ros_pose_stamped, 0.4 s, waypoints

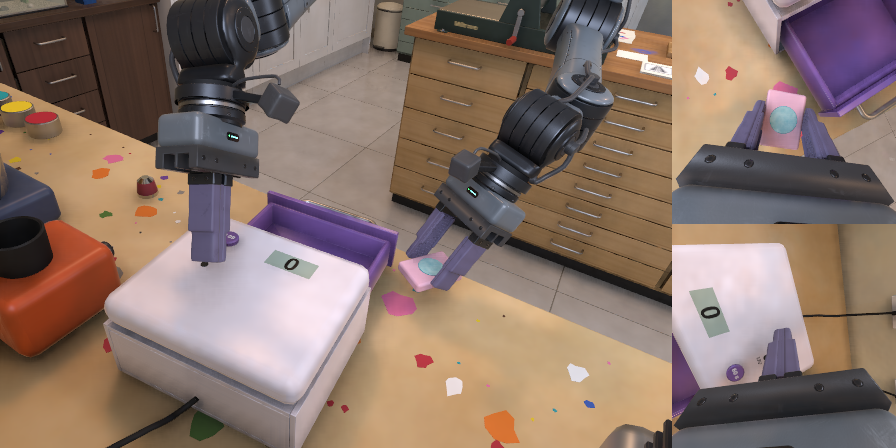R 718 -20 152, 50 34 -80, 85 -1 53, 0. L 498 143 56, 43 -30 -85, -56 -83 0, 49. Camera 966 250 454, -71 -38 -60, -52 85 7
right_pose: {position: {x: 0.7176, y: -0.0196, z: 0.1519}, orientation: {x: 0.641, y: 0.700, z: 0.308, w: 0.073}}
right_gripper: {position: 0.0000}
left_pose: {position: {x: 0.4980, y: 0.1428, z: 0.0564}, orientation: {x: 0.919, y: -0.283, z: 0.260, w: 0.081}}
left_gripper: {position: 0.0488}

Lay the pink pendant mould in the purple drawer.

right_pose: {position: {x: 0.7176, y: -0.0197, z: 0.1519}, orientation: {x: 0.641, y: 0.700, z: 0.308, w: 0.073}}
left_pose: {position: {x: 0.5252, y: 0.0757, z: 0.1118}, orientation: {x: 0.928, y: -0.252, z: 0.264, w: 0.075}}
left_gripper: {position: 0.0299}
